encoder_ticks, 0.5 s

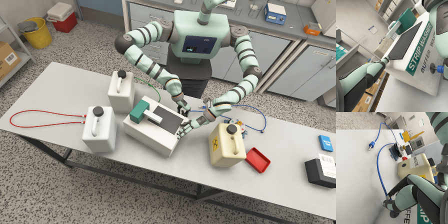R joints 101 64 -99 113 76 -38 27, 515 -111 54, 27 -13 -95, 44 90 0, 4, tips 13 26 105, 13 48 106, 5 36 62. L joints 92 25 -70 59 105 -49 4, 631 -85 100, 11 -17 -98, -52 83 -21, 25, tips 47 -87 62, 22 -120 82, 3 -130 85. Torso joints 236. Base. Camera 987 -288 853, -52 11 -85, 3 99 11
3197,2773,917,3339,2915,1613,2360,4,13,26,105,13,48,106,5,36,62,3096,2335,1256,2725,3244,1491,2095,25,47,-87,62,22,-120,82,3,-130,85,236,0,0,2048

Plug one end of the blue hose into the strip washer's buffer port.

3198,2771,916,3336,2917,1613,2358,0,17,61,88,20,18,88,5,36,58,3101,2327,1248,2705,3252,1473,2107,10,46,-87,62,21,-117,84,-2,-116,96,236,0,0,2048
